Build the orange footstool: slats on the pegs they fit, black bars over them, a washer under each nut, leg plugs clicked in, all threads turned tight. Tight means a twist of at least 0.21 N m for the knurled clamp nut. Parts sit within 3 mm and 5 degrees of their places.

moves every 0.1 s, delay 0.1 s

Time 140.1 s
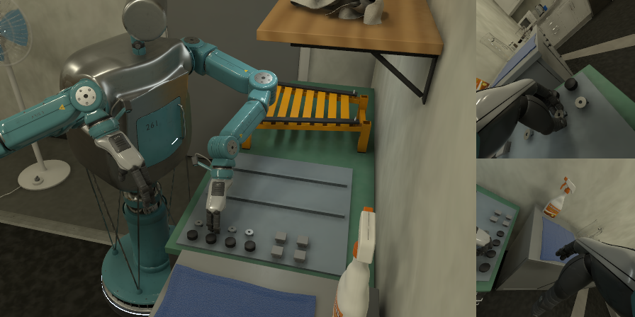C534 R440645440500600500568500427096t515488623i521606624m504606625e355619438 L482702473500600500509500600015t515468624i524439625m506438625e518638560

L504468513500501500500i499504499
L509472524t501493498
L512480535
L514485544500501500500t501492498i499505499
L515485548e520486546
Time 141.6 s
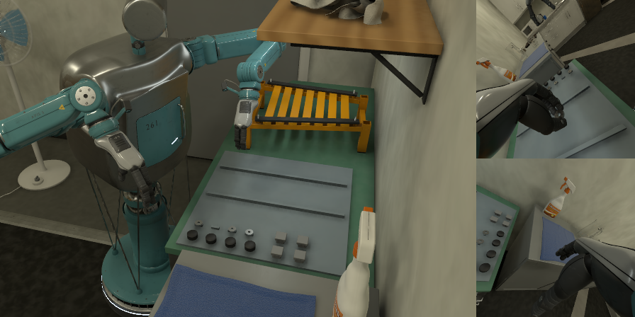C534 R440645440500600500568500427096t515488623i521606624m504606625e355619438 L503672538500600499513501599014t515468624i524439626m506438625e527621635

L517486550501501500500
L516487550
L516489550501501500500
L516492549501502500500
L514495544
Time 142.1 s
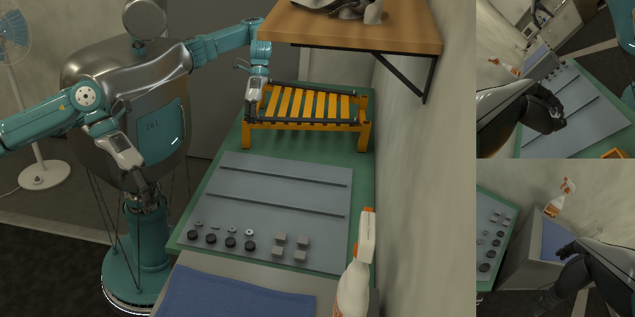C534 R440645440500600500568500427096t515488623i521606624m504606625e355619438 L511665565500600499515501599014t515468624i524439626m506438625e507625661

L512497537
L509501529e477508516
L507504521e484507511
L505506512e491504506
L502506505e497501503
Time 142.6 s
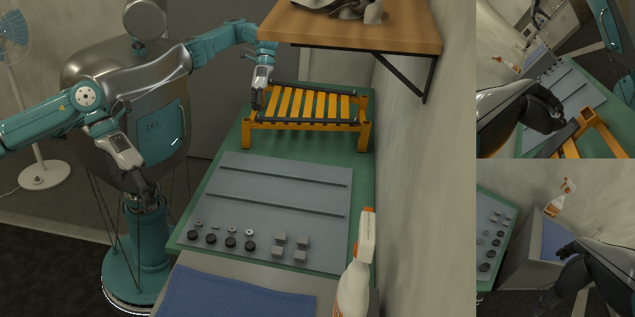C534 R440645440500600500568500427096t515488623i521606624m504606625e356619437 L516665581500600500516500599014t515468624i524439626m506438625e495629670

L500506501e500501501
L500504499e501501500
hold
L500501500500501500500
hold
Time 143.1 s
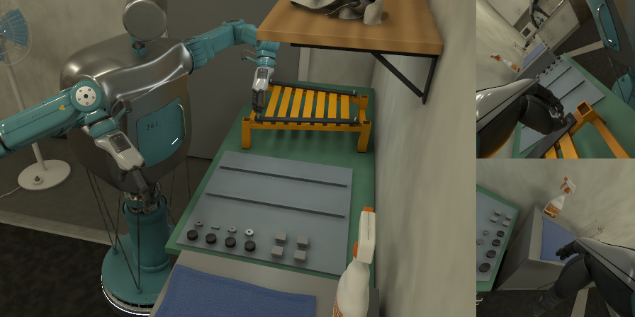C534 R440645440500600500568500427096t515488623i521606624m504606625e356619437 L516668582500600500516500599014t515468624i524439626m506438625e495629670

hold
hold
L500503500
L500507501
L500509502
L499509502
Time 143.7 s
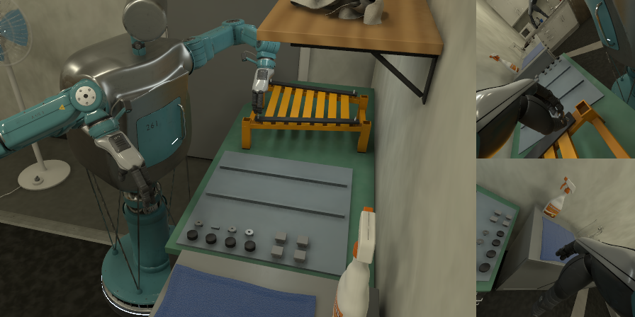C534 R440645440500600500568500427096t515488623i521606624m504606625e356619437 L516670582500600500517500599014t515468624i524439626m506438625e494629670

L499508501
L500506500
L501504499
L500503499
L500503499
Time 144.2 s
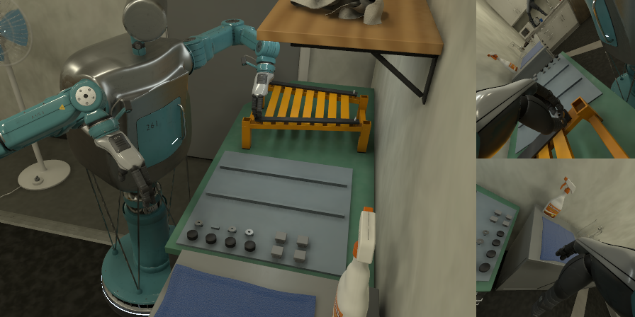C534 R440645440500600500568500427096t515488623i521606624m504606625e356619437 L516673582500600500517500599014t515468624i524439626m506438625e494629670

hold
L500502500
hold
hold
hold
